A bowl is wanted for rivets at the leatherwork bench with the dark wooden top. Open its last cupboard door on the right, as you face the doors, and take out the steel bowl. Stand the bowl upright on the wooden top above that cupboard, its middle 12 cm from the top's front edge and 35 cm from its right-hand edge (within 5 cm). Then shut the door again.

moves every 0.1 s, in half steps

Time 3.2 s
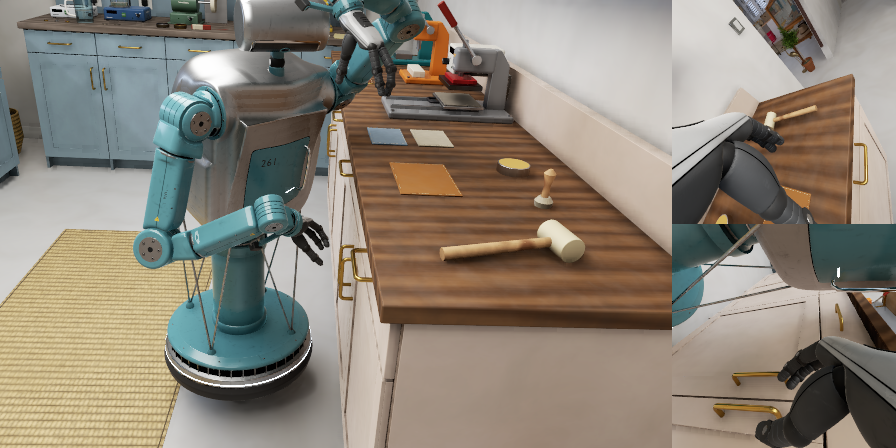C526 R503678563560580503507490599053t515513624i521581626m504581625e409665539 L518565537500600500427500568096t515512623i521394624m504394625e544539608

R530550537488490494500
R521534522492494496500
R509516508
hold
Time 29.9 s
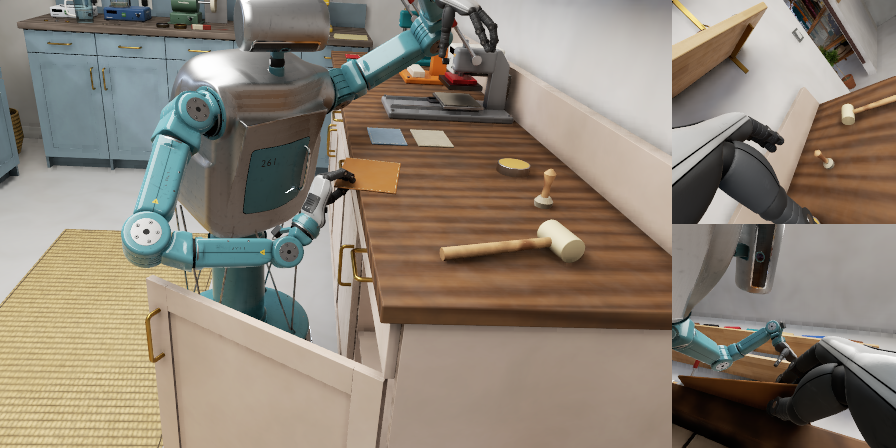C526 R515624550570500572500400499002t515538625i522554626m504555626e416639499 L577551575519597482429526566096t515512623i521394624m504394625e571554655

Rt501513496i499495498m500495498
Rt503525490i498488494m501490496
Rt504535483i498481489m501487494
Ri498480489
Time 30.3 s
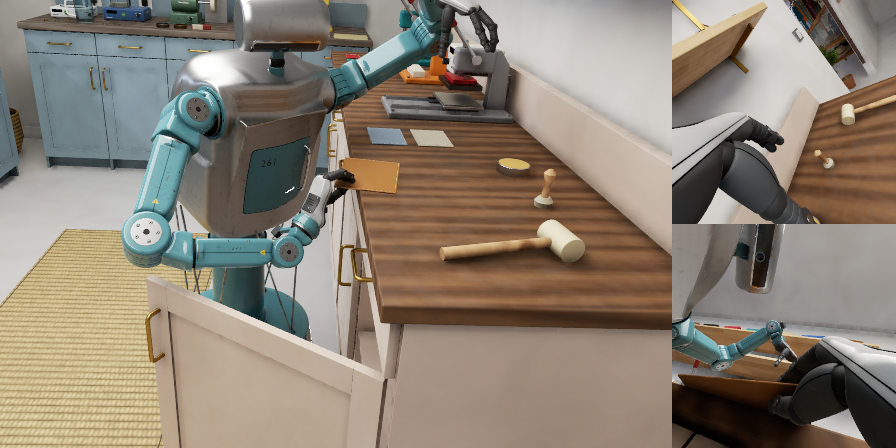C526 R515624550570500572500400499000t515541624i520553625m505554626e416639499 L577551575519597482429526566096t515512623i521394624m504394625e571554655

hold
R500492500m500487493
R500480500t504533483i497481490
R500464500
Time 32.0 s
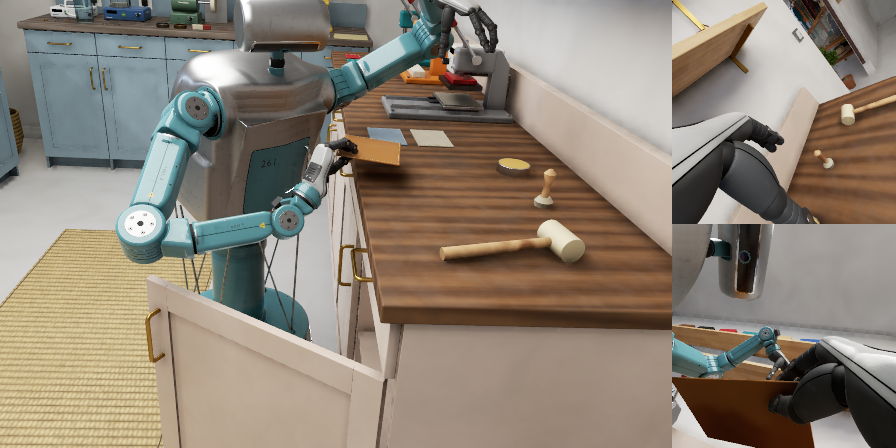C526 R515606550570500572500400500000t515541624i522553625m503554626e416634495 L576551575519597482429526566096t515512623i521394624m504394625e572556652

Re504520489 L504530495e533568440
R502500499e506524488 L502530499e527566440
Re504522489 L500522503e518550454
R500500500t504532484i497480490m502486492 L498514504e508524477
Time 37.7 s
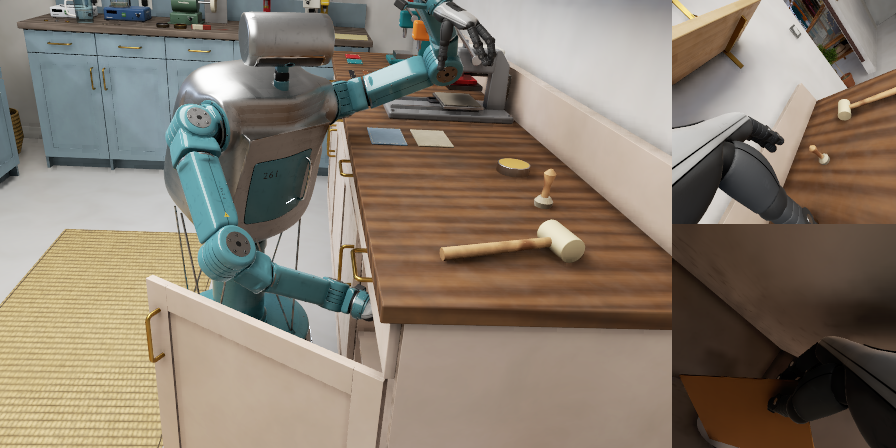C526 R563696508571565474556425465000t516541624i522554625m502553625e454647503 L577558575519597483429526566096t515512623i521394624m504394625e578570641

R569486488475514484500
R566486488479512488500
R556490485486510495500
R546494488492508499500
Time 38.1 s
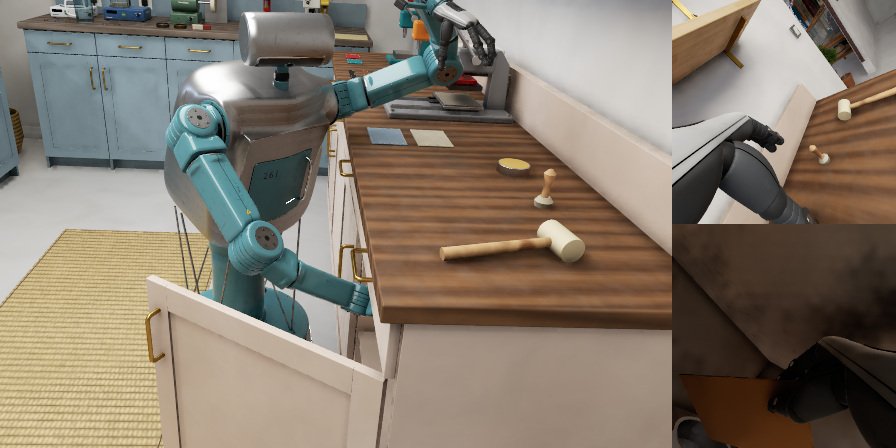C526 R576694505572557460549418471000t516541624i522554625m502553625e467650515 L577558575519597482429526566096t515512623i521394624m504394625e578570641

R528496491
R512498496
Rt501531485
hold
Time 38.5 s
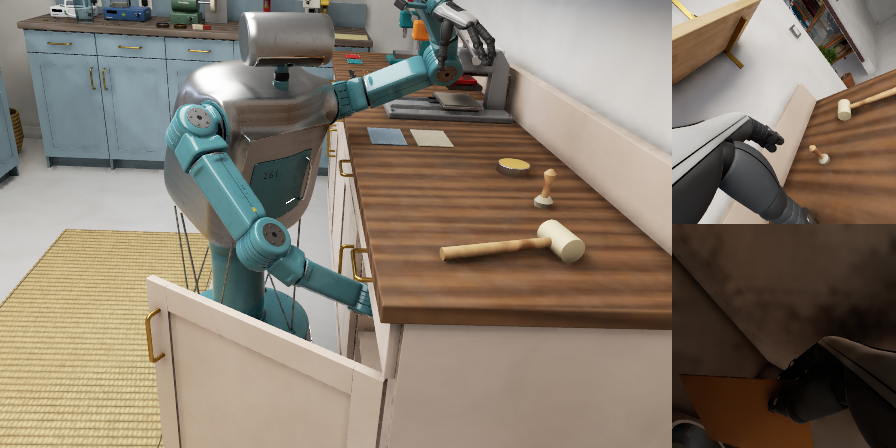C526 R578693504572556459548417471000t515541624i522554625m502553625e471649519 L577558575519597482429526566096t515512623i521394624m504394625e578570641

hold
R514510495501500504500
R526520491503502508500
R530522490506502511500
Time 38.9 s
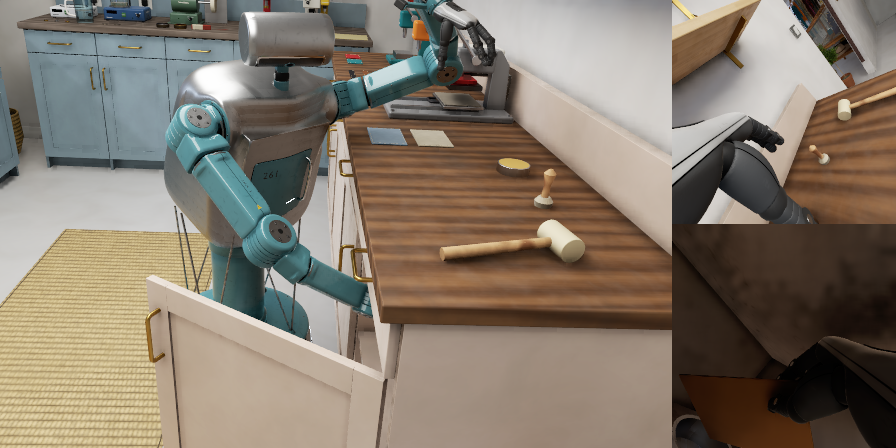C526 R582696503569559459551419470000t515541624i522554625m502553625e474649522 L577558575519597482429526566096t515512623i521394624m504394625e578570641

R520522490508500514500t500531485m503486492
R510522493509500516500
R499526498509500516500
R489530506509498516500
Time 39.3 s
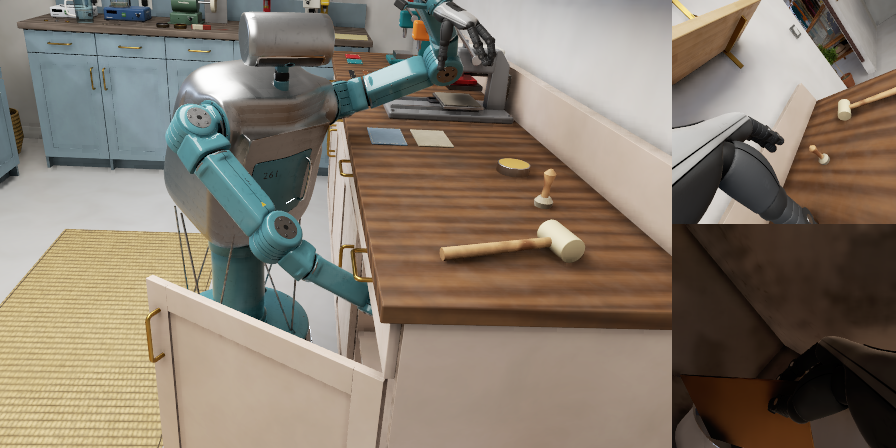C526 R583702502562569464560428465000t515541625i522554625m501552625e477648525 L577558575519597482429526566096t515512623i521394624m504394625e578570641

R482534509509498516500
R478534511509500516500
R478532514509500516500
R480528510508500514500
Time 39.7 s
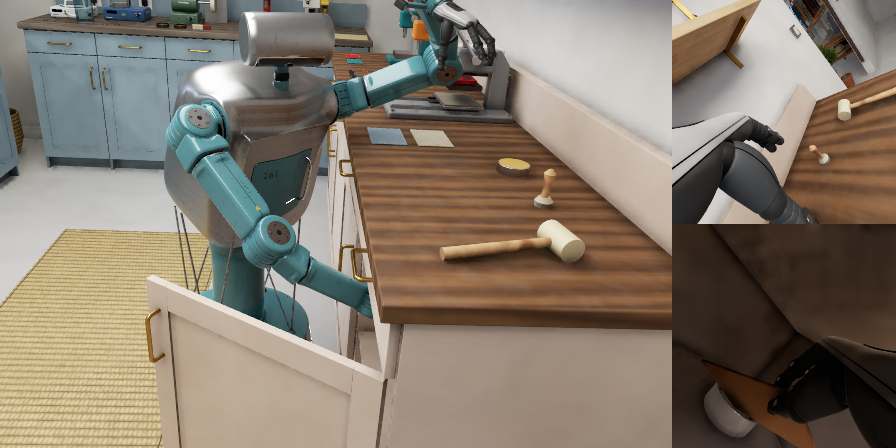C526 R578708504555577468567437461000t515539625i522553625m501552625e474650523 L577558575519597482429526566096t515512623i521394624m504394625e578570641

R482522509508498511500
R478516511507498510500
R475512514507500510500
R470510517508500511500
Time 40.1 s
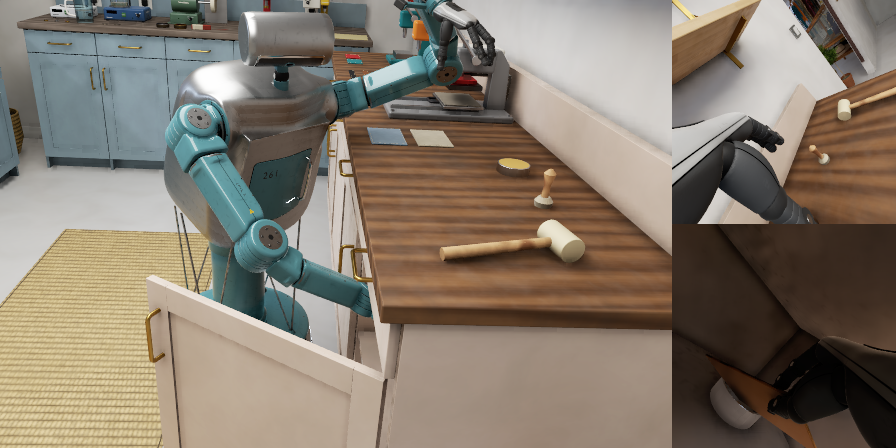C526 R574709507553579470569439460000t515540625i522554625m501554625e470651519 L576558575519597482429526566096t515512623i521394624m504394625e578570641

R466508521508500514500t500532484m504484491
R461506524508500514500
R458504527510500513500
R454500529510500513500m501485492
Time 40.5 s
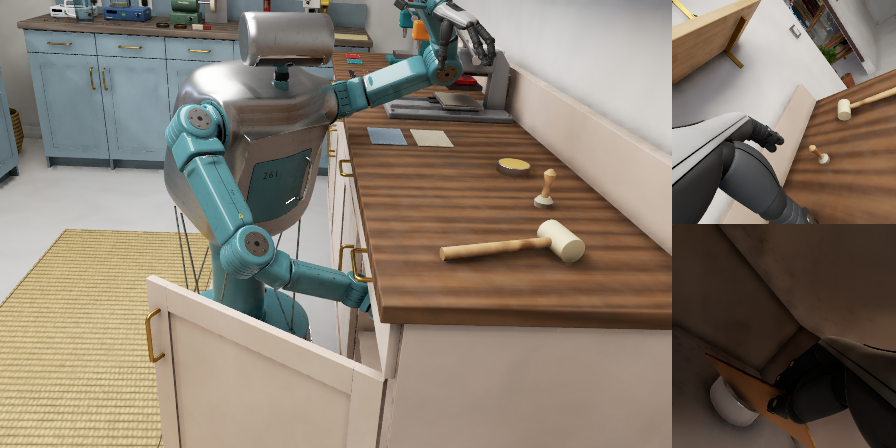C526 R567708511550582472571443459000t515540625i522554625m505554625e463652514 L577558575519597482429526566096t515512623i521394624m504394625e579570641

R451498532509500516500
R446498535509500518500
R445498536509502518500m497486493
R443496538509502516500e473494478
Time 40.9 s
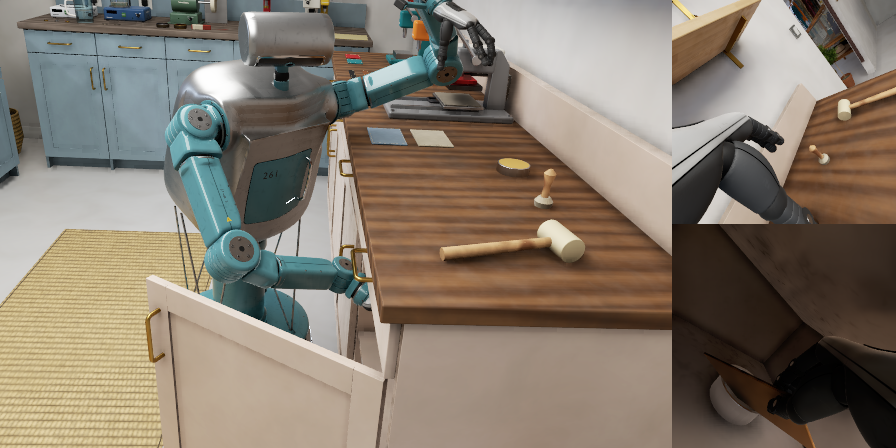C526 R556705519544586475574449456000t515540625i522554625m509555625e456652509 L576558575519597482429526566096t515512623i521394624m504394625e578570641

R445496536509502516500e477492480
R447496532508500517500
R451498532506500515500
R454498529506500515500
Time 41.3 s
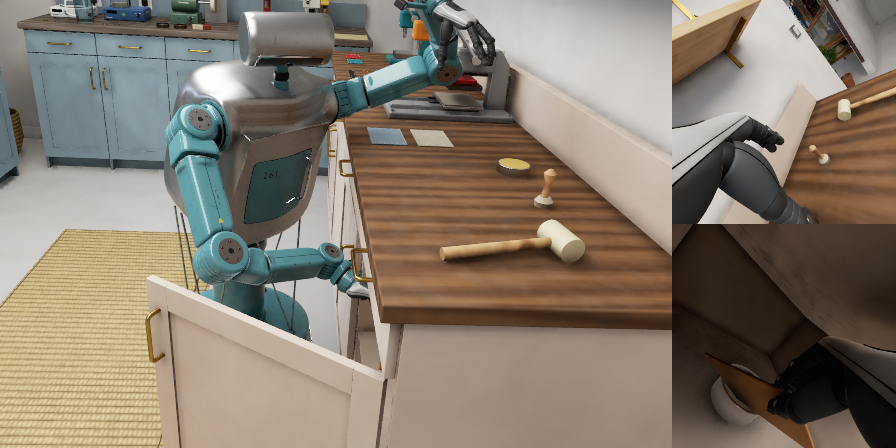C526 R546703525540589478576455454000t515540625i522554625m509555625e451652506 L576558575519597482429526566096t515512623i521394624m504394625e578570641

R458500527505500514500t501532484m496485492
R462500523505500514500
R467500520
R475502516503500510500
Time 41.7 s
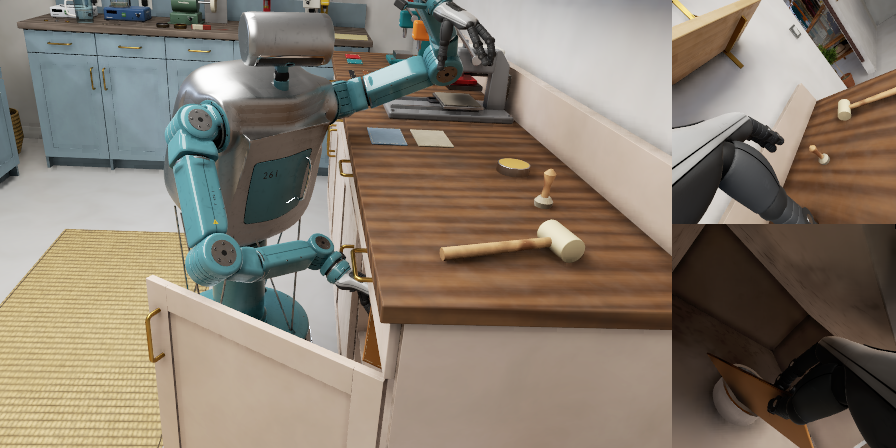C526 R539702530536591479578459453000t515540625i522554625m501552624e447652505 L577558575519597482429526566096t515512623i521394624m504394625e578570641

R478504514504502509500m504486492
R486504508
R492506503503500508500
hold
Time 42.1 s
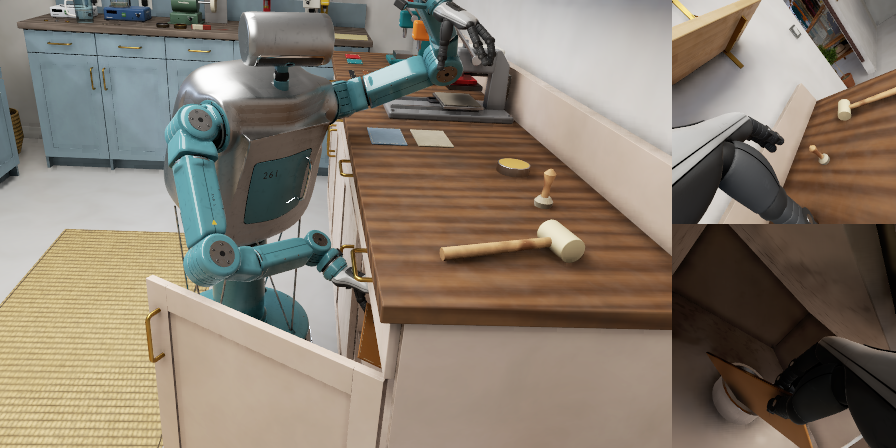C526 R537701531534592480579460453000t516540625i522554625m504553625e446653505 L577558575519597482429526566096t515512623i521394624m504394625e578570641

Rm501487493
hold
R500504503500500503500
R505502506493500498500
R509498508486500491500
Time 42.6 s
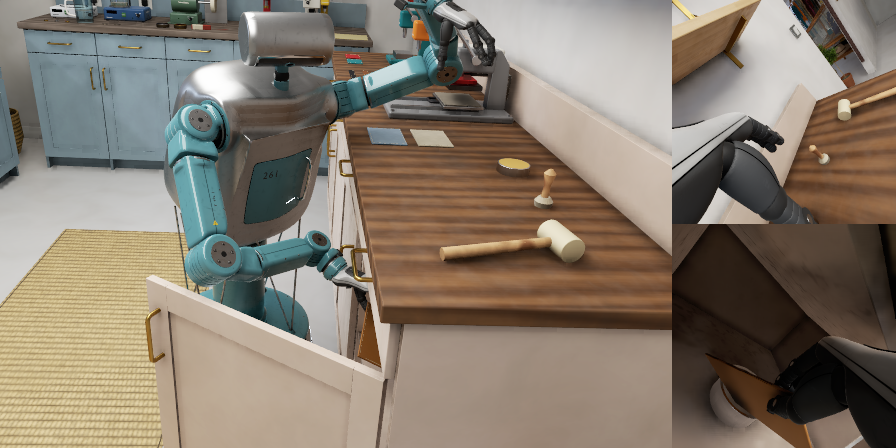C526 R538701532537590476577456454000t516540625i522554625m504552624e447653506 L577558575519597482429526566096t515512623i521394624m504394625e578570641

R514494509480500487500
R516490508478500484500e519506516
R515486506478498481500
R512484506477496480500
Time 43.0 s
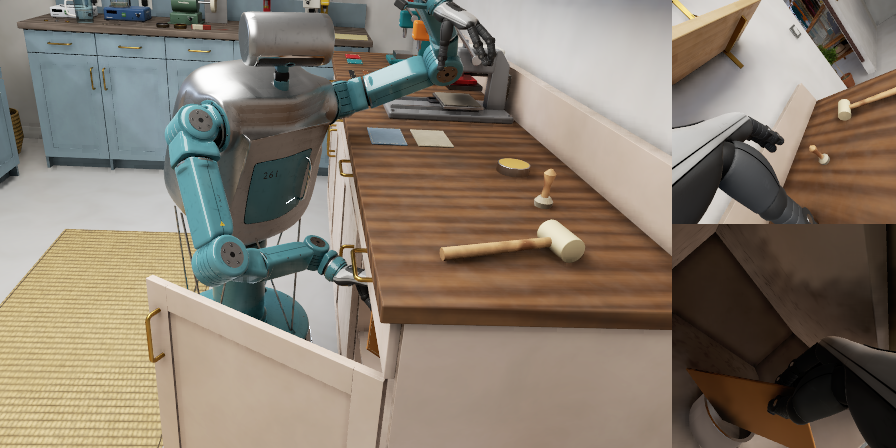C526 R541698533548580463571440463000t515540625i522552625m504552625e450655509 L577558575519597482429526566096t515512623i521394624m504394625e578570641

R509484508477494480500
R500486513478492481500 L500500500
R488486514477490482500
R482486513478488484500
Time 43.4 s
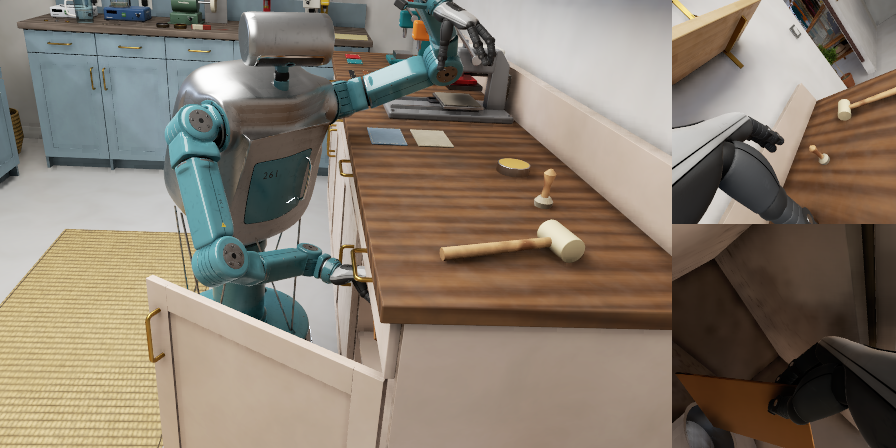C526 R540695535560566454564426478000t514540625i522552625m504553625e449657511 L577558575519597482429526566096t515512623i521394624m504394625e578570641

R483484510479486486500
R485488504481484492500
R488494491485480496500
R486496481490476503500e481464454
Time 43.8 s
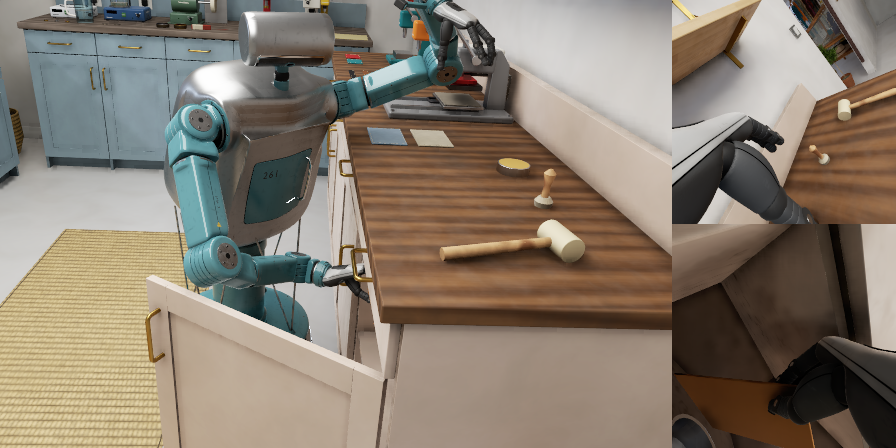C526 R538692535569557455562421496000t514540625i522552625m504553625e446655508 L577558575519597482429526566096t515512623i521394624m504394625e578570641

R476490471495472506500e470450440
R458476467503472508500e447438432
R436460468512472506500e423430430
R424448472517474500500e408426441
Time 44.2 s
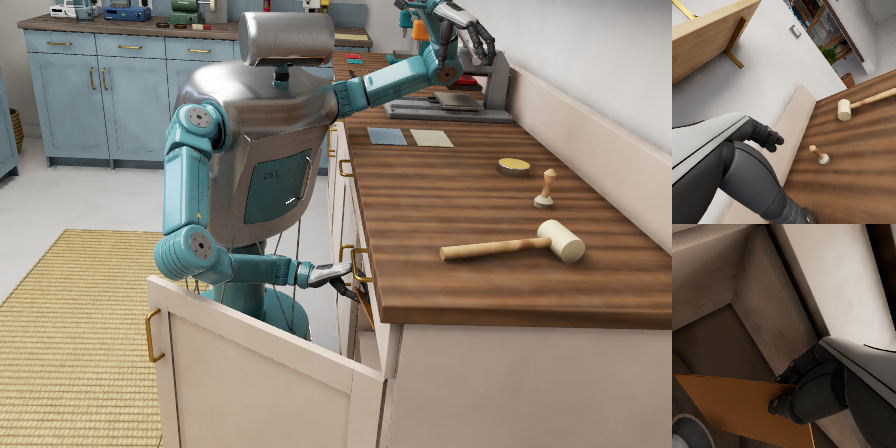C526 R528686529574561472565424506000t514540625i522552625m504553625e436643494 L576558575519597482429526566096t515512623i521394624m504394625e578570641

R422442476519478496500e405432456
R427440482518482491500e408440471
R433442488518484487500e415448483
R440448493516488488500t503532484i498481490m501486492
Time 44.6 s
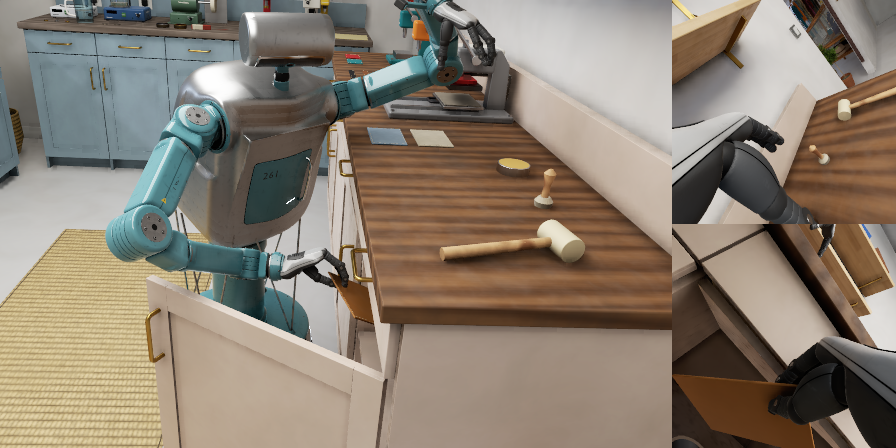C526 R513674526580559490559419504000t514540625i522552625m504553625e416629487 L577558575519597482429526566096t515512623i521394624m504394625e578570641

R446454495513490488500
R460468497508492491500
R480484497
hold
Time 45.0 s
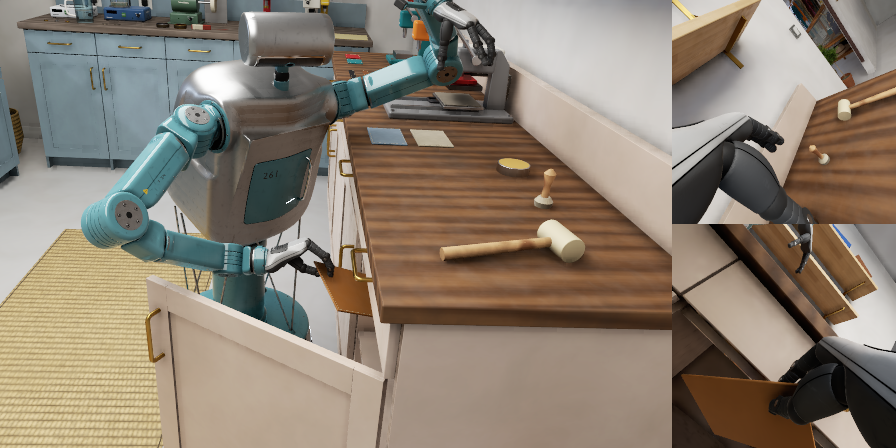C526 R506668526583555496556417502000t513540624i519553625m501552625e406623488 L577558575519597482429526566096t515512623i521394624m504394625e578570641

hold
hold
R480488507505494496500
R458474514510488493500i500480490m504486492
R443464520513482490500
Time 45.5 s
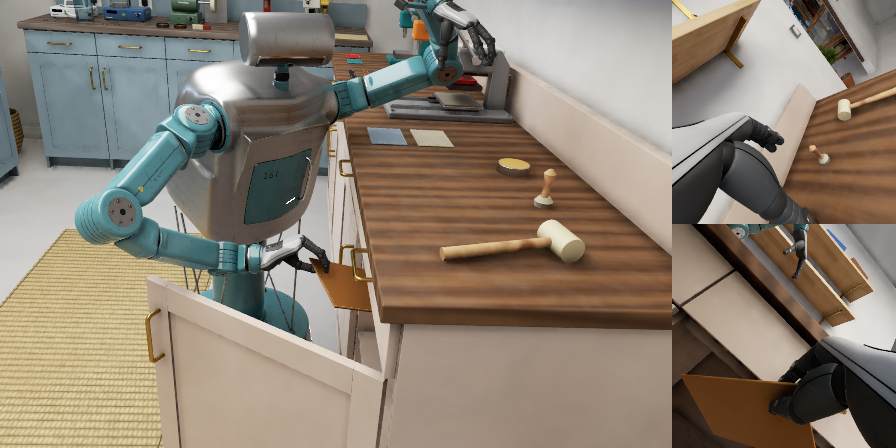C526 R502666528584554501554416502000t513540624i520553625m502552625e402621488 L577558575519597482429526566096t515512623i521394624m504394625e578570641

R438460524514480489500
R432456529516478491500
R427450532517476490500
R427444532518472487500
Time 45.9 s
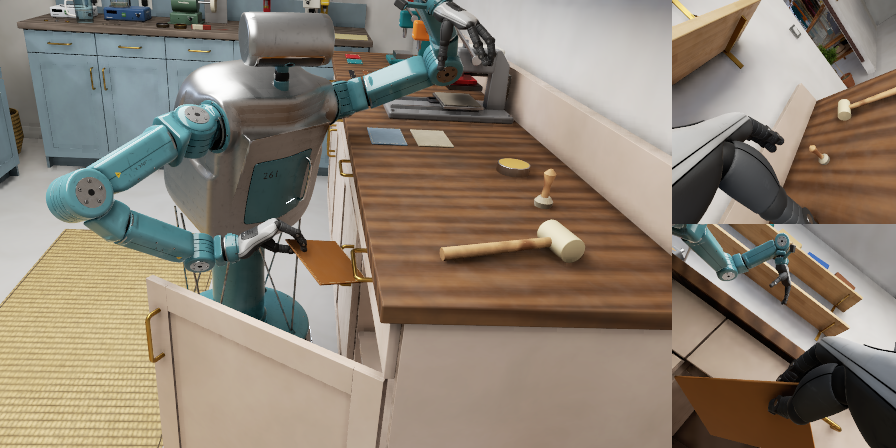C526 R488656534586546520547412500000t514540624i521553625m504553625e387613493 L577558575519597482429526566096t515512623i521394624m504394625e578570641

R430438527517470482500
R448434514516472478500
R464430499515476474500
R478434487513476470500
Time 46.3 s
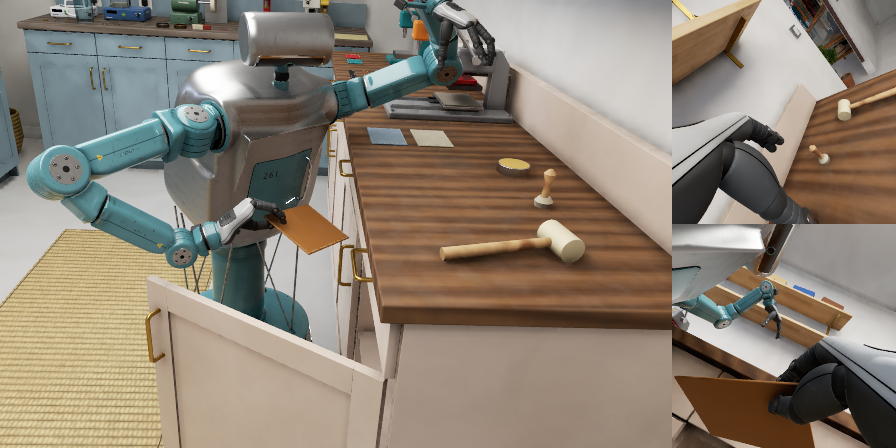C526 R477642538586531541534406498000t514540624i521553625m504553625e377606500 L577558575519597482429526566096t515512623i521394624m504394625e578570641

R486436481512476469500
R494436475513476470500
R504434472513476470500
R524428472510476470500
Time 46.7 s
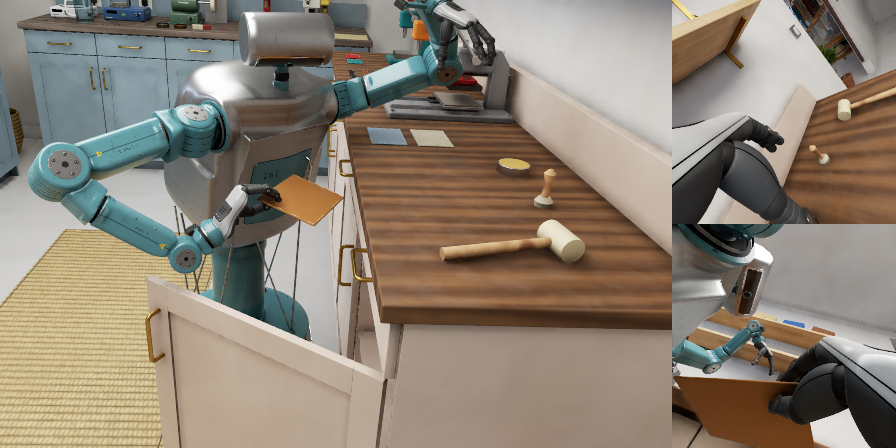C526 R475627534582509557515401494000t514540624i521553625m504553625e379606498 L576558575519597482429526566096t515512623i521394624m504394625e578570641

R549426476508476471500
R576438491504478479500
R593454508499478486500
R602470523496480491500
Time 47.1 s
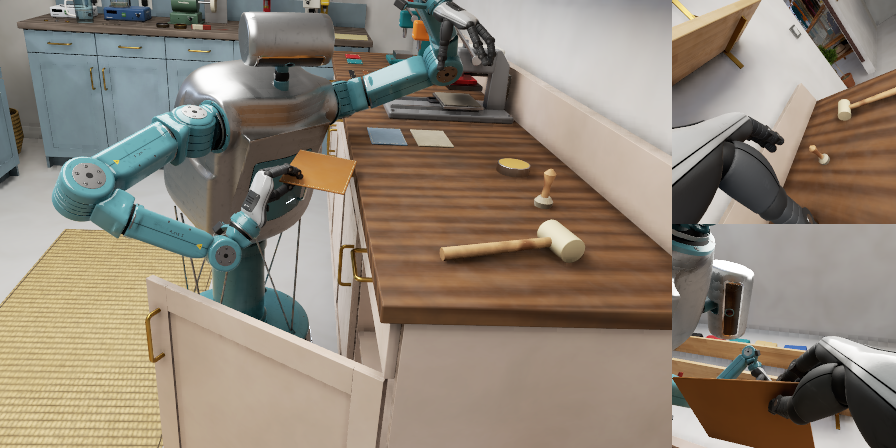C526 R488614532570495571500400493000t514540624i521553625m504553625e395610488 L576558575519597482429526566096t515512623i521394624m504394625e578570641

R606482531494482495500
R599490536494486499500
R586500535493488500500
R571516532494492502500
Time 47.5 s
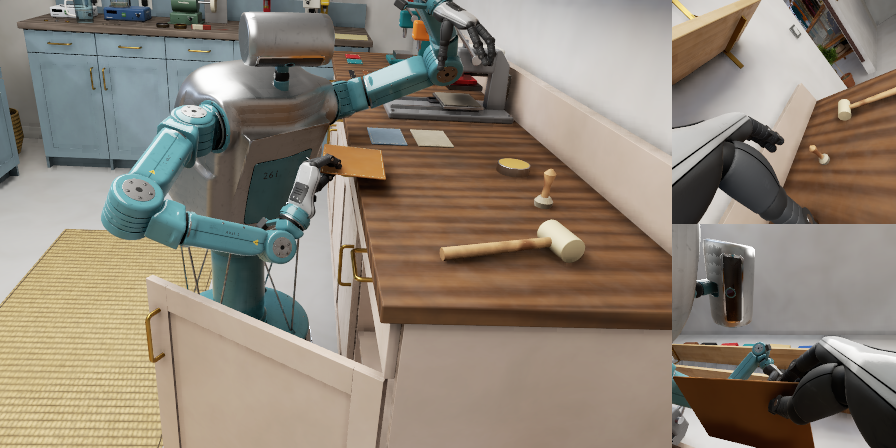C526 R508611539561497579498400497000t514540624i521553625m504553625e419614482 L577558575519597482429526566096t515512623i521394624m504394625e578570641

R556530525496494501500
R534542515498496501500
R514546505
R503542500498500501500
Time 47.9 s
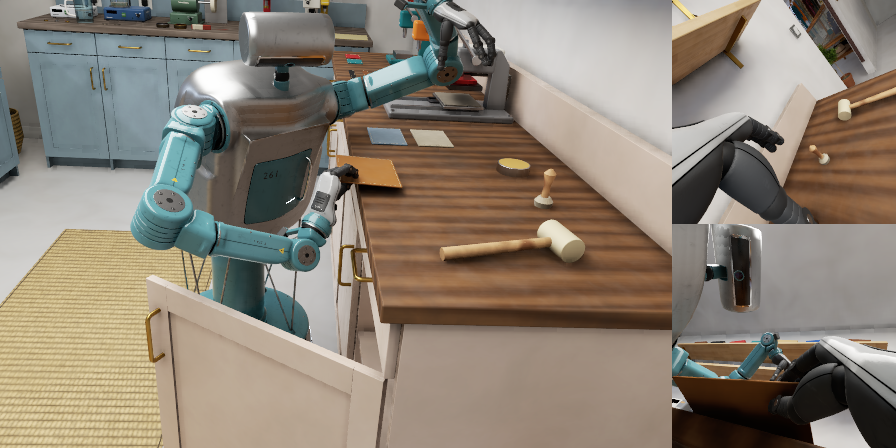C526 R516619543558499582499400499000t514540624i521553625m504553625e429619483 L577558575519597482429526566096t515512623i521394624m504394625e578570641

R500532500
R501518502
R500508500
hold
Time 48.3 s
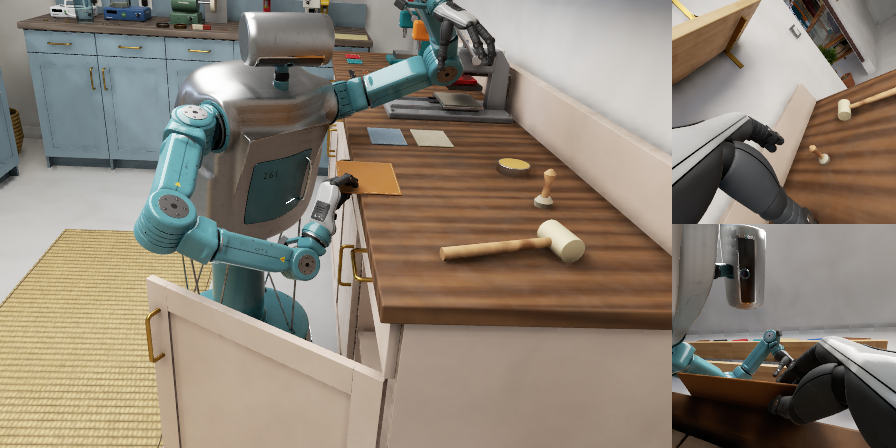C526 R516624543558499581499400500000t514540624i521553625m504553625e430621484 L577558575519597482429526566096t515512623i521394624m504394625e578570641

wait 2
Rt502517494i499490496m501492496
Rt500499500i500499500m500499500
Ri500501500m500501500
Rt500499500i500501500m500501500
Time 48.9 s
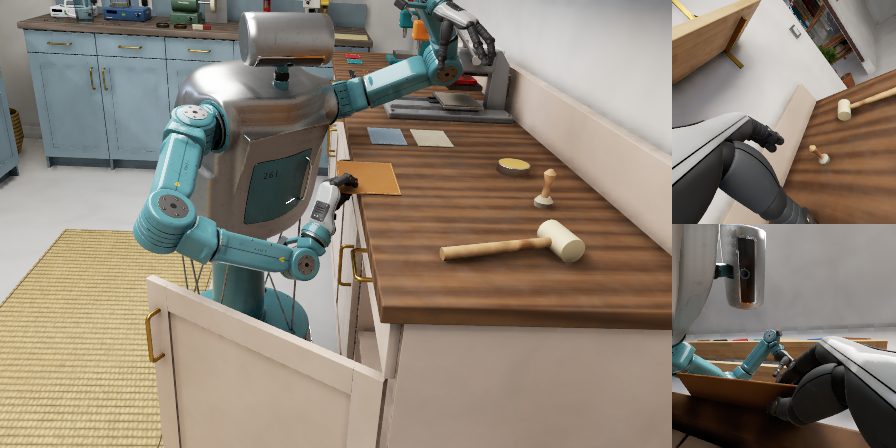C526 R516624543558499581499400500002t514538625i521555625m504555626e430621484 L576558575519597482429526566096t515512623i521394624m504394625e578570641

Rt500499499i500502499m500502499
Rt500498499i500502499m500503499
Rt500491500i500509500m500509500
Rt500488500i500512501m500512500
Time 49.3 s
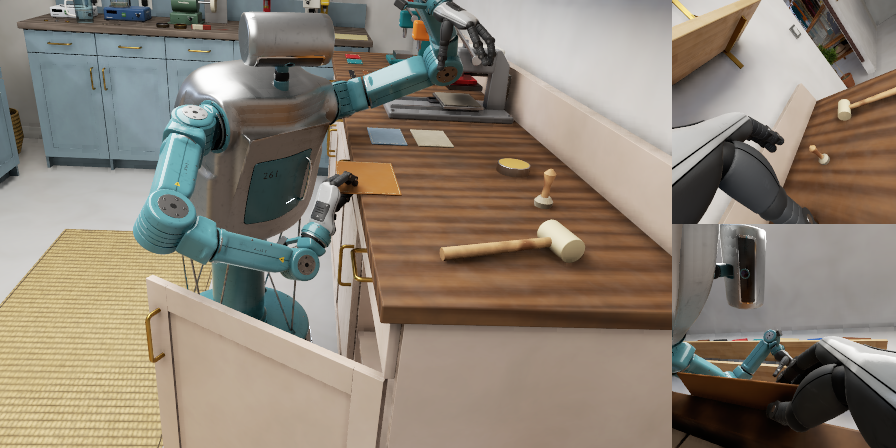C526 R516624543558499581499400500013t514533624i521560625m504561625e430621484 L577558575519597482429526566096t515512623i521394624m504394625e578570641

Rt501491500i500509501m500509500
hold
hold
hold
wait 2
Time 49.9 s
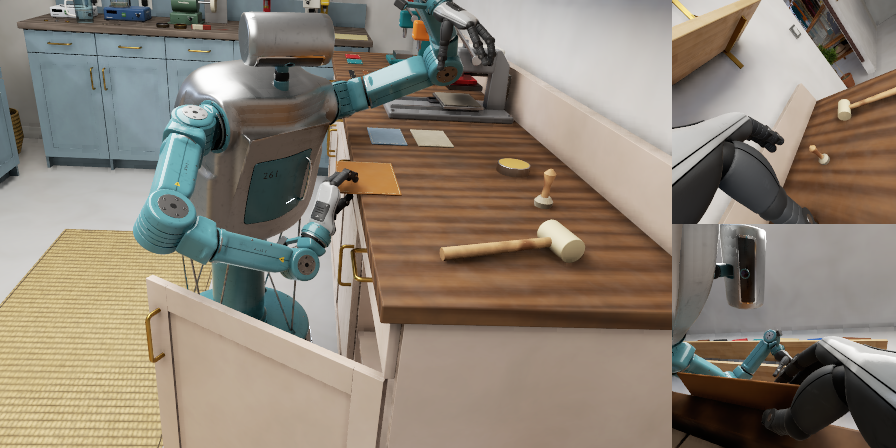C526 R516624543558499581499400500026t515526624i521567625m504567625e430621484 L577558575519597482429526566096t515512623i521394624m504394625e578570641

R495500494
R487500482
R479500468e479484496
R472500459
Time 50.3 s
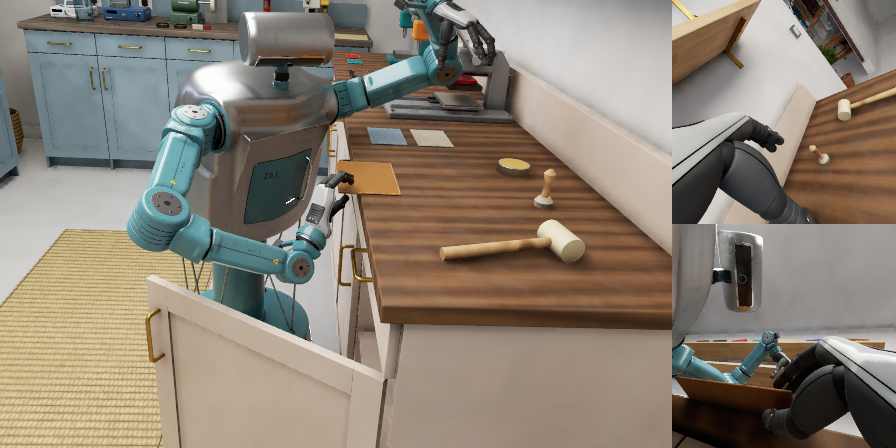C526 R513624538558499581499400500026t515526624i521567625m504567625e427619483 L577558575519597482429526566096t515512623i521394624m504394625e578570641

R468500454
R465500454
R468500457
R474500462
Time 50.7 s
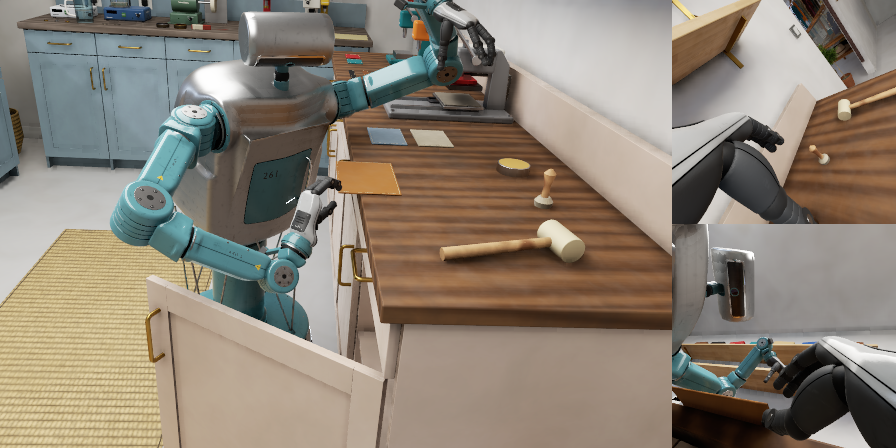C526 R506624529558499581499400500026t515526624i521567625m504567625e420617483 L577558575519597482429526566096t515512623i521394624m504394625e578570641

R484500475
R492500489
hold
hold
hold
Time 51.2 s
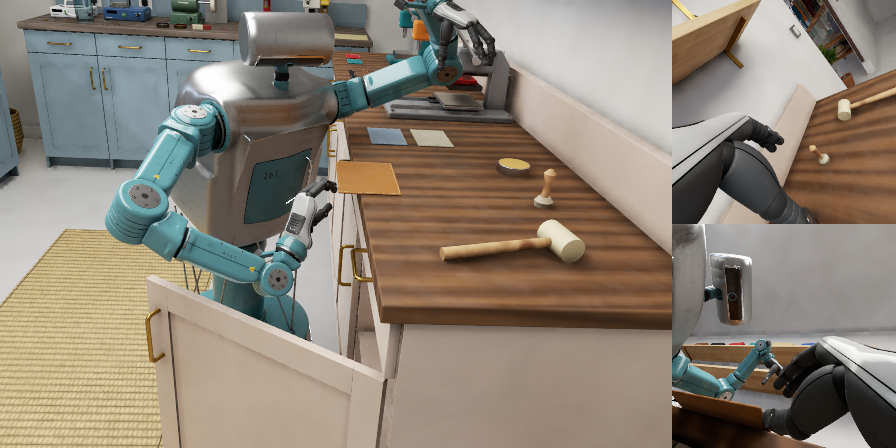C526 R504624527558499581499400500026t515526624i521567625m504567625e418616483 L577558575519597482429526566096t515512623i521394624m504394625e578570641

R486492495490498507500t500505500i500495500m500496500
R471482494481496514500
R470476507472492519500t500505500i500495500m500496500
R480478527465490524500t500504500i500495500m500496500 L500500500
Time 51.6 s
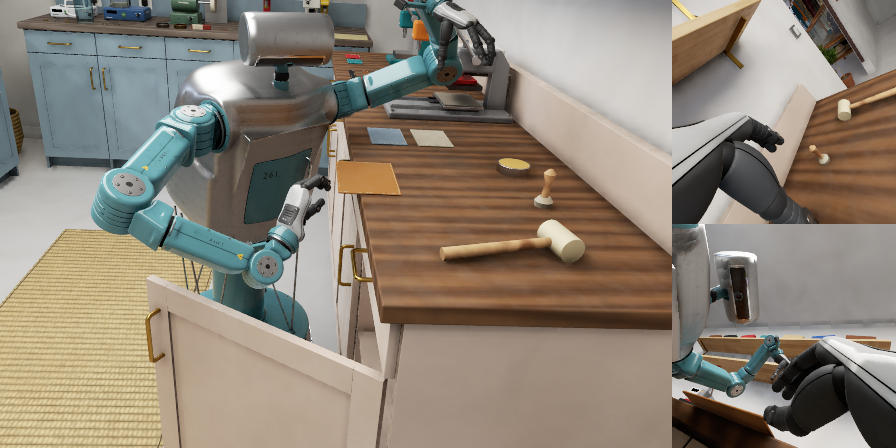C526 R500621527555514582508401512017t515531624i521562625m504564625e411610483 L576558575519597482429526566096t515512623i521394624m504394625e578570641

R488482544460490527500t500504500i500495500m500496500e470446503
R490484557459488528500t500504500i500494500m500495500
R490488567457490530500t500504500i500494500m500495500
R488490571457492530500t500504500i500494500m500495500
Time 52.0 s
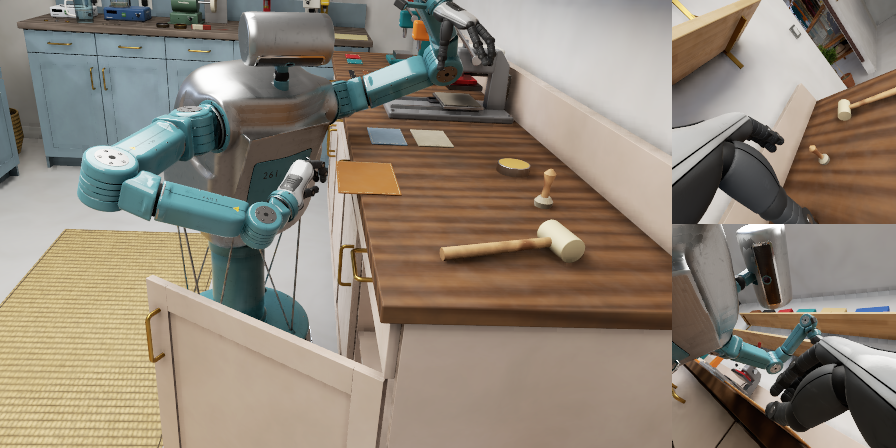C526 R497619538542548577525412541007t515535624i521556626m504558625e406600484 L577558575519597482429526566096t515512623i521394624m504394625e578570641

R485492576458496527500t500504500i500495500m500495500
R486496578458498524500t500504500m500495500
R496500571460500520500t500504500m500495500
R510500560468502517500t500504500m500497500
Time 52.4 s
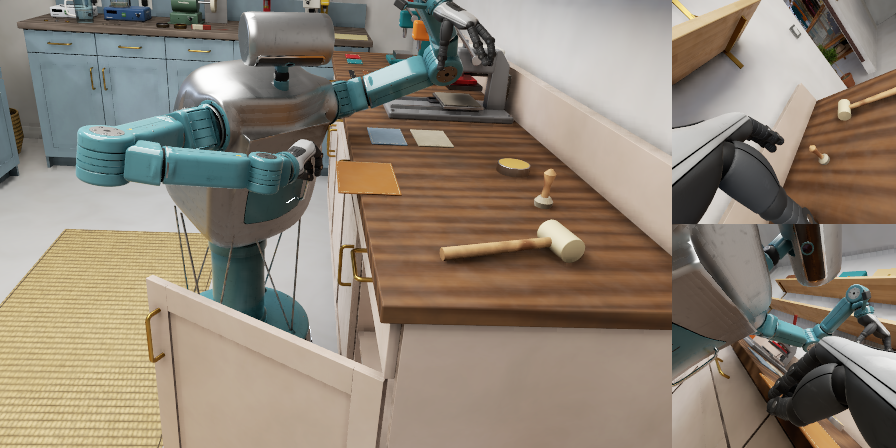C526 R495620553530575558538434565000t516539624i522551626m504552625e408589484 L576558575519597483429526566096t515512623i521394624m504394625e578570641

R524500542476504511500t500504498i499496498m500499499
R532502526485504506500t501514495i499490496m500496498
R524500512t502518492i498487494m500495497
R510500503t501509497i499493497m500498499
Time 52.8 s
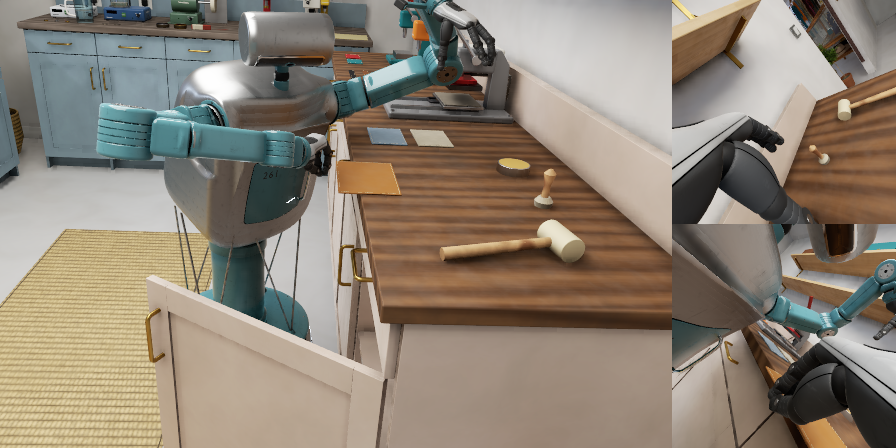C526 R500620559527584548543445572000t514543623i521550625m504549624e417579484 L577558575519597482429526566096t515512623i521394624m504394625e578570641

Rt501501500i500498499m500501501
R500500500500502500500
R500500500t501501499
R500500500500500500500
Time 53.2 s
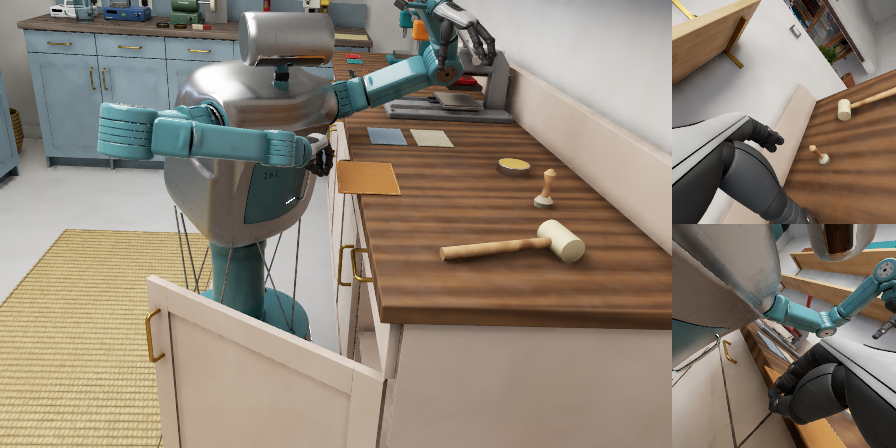C526 R500620559527584547544445571000t515542624i522551625m504550625e417579484 L577558575519597482429526566096t515512623i521394624m504394625e578570641

R507500500500500500500
R518502501496504501500
R528502501496506501500
R537500502497504500500
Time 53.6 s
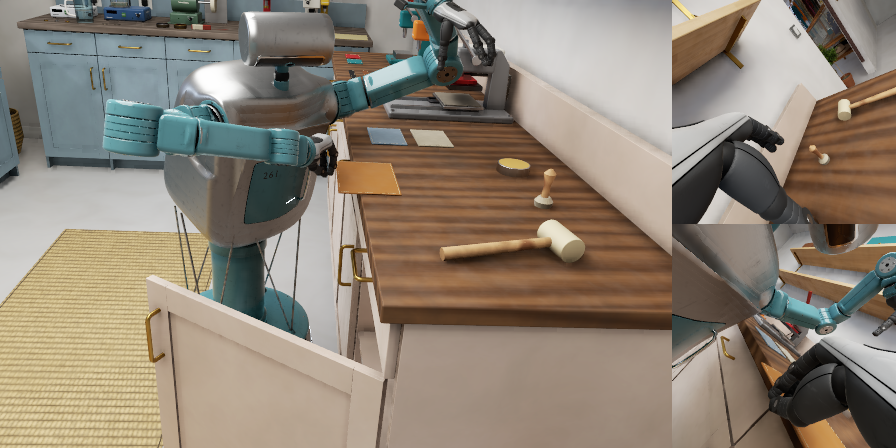C526 R503620559528585545545447572000t515541623i522551625m504550625e420577485 L577558575519597482429526566096t515512623i521394624m504394625e578570641

R541498502
R544498502
R544500502500502500500
R542500503
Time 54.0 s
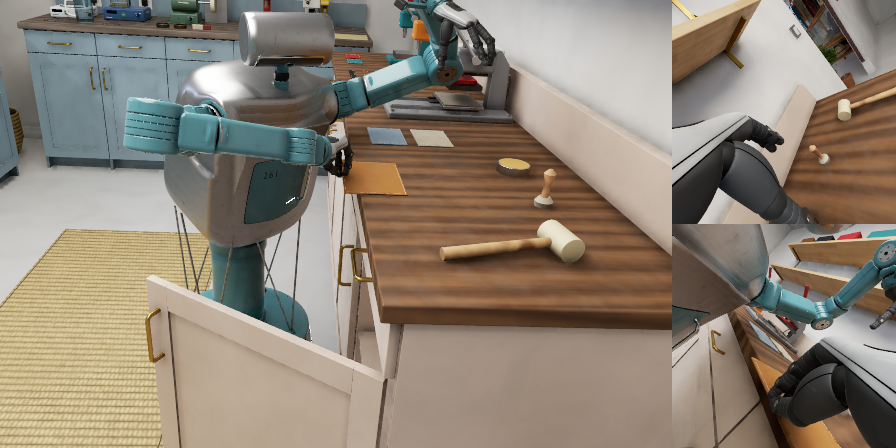C526 R512620559528585545546447571000t515541623i522551625m504550625e430576485 L577558575519597482429526566096t515512623i521394624m504394625e578570641

R542500503500504500500
R544500502
R544500502500504500500
R542500503500506500500
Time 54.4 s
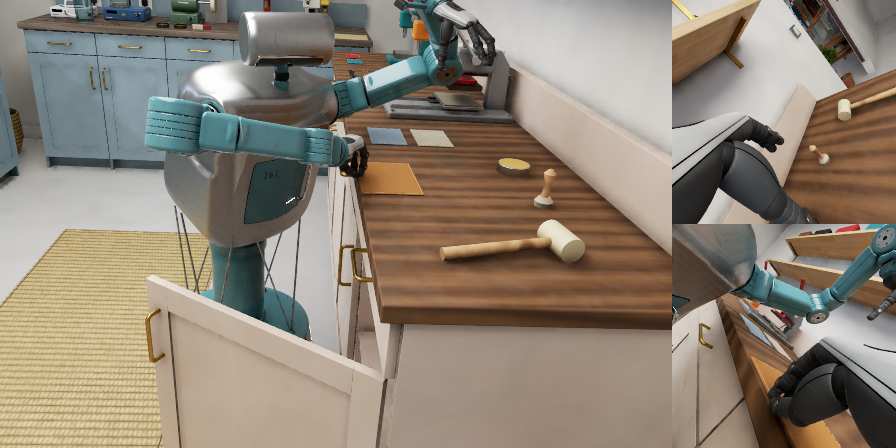C526 R521620560529585544547447571000t515541623i522551625m504550625e438576486 L577558575519597482429526566096t515512623i521394624m504394625e578570641

R541500504499508498500
R542500506499510498500t501505498i499496498m500499499
R544500505502510499500t500502500i500498500
R544500505502510499500i500497499
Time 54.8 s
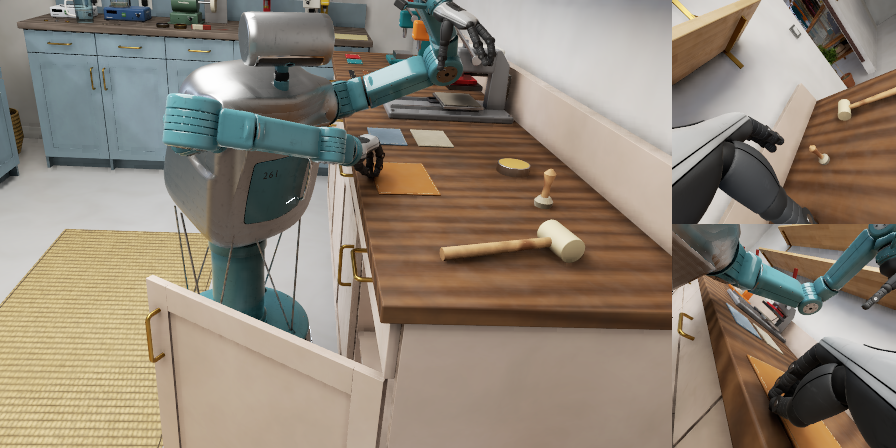C526 R530620561532585542552447567000t515542623i521551626m504550624e445575487 L577558575519597482429526566096t515512623i521394624m504394625e578570641

R540502503500510500500i500497499
R538502504500510500500i499496498
R532502503500508500500i499498499
R528502504500506500500
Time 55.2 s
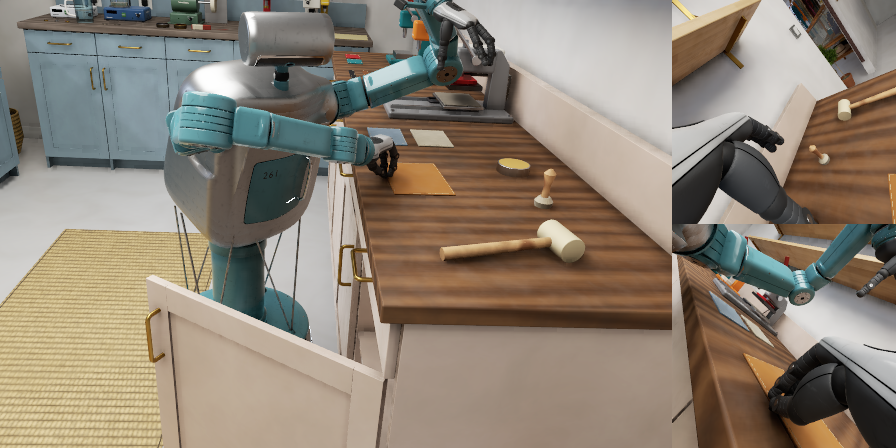C526 R538620561534585540556447564000t515542624i521551625m504550624e451574490 L576558575519597482429526566096t515512623i521394624m504394625e578570641

R513492500499506498500t501504498i500496499
R490476500t501506497i500494498m501498499
R472464499t500501499i500498499m501500500
R469464498
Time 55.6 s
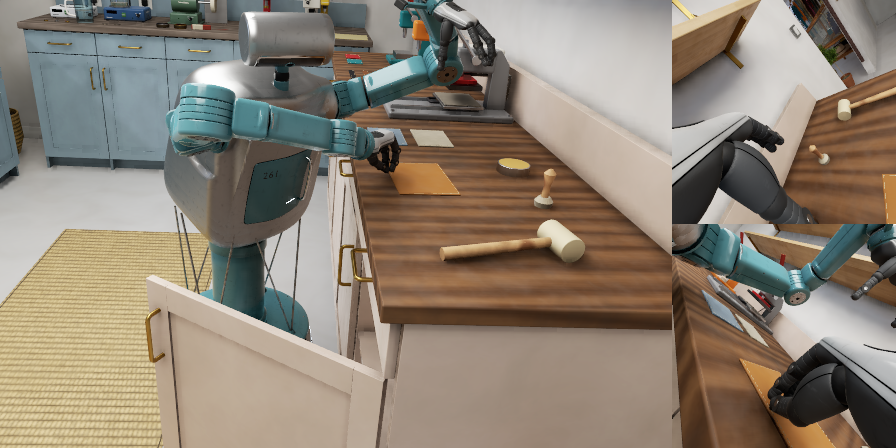C526 R537616561536585539557447563000t515542623i522551625m504550624e449570490 L577558575519597482429526566096t515512623i521394624m504394625e578570641

R479476498
R490488500
hold
R500500500
